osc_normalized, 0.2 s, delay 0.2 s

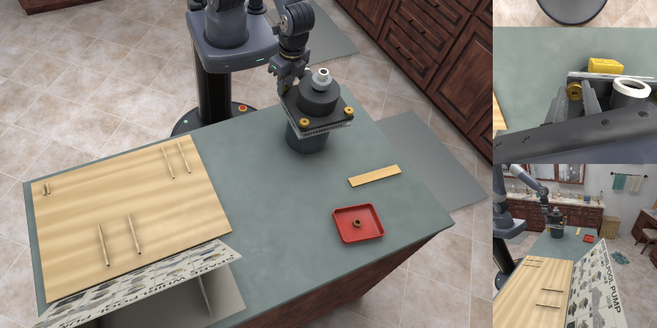R 436 60 1033, 0 0 -100, -37 93 0, 23. Base. Camera 1113 -317 1782, -51 21 -83, 33 94 3

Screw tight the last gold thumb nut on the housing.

[0.003, 0.001, -0.002, 0.000, 0.002, 0.028, 0.38, 0.000, 0.000, 0.000]
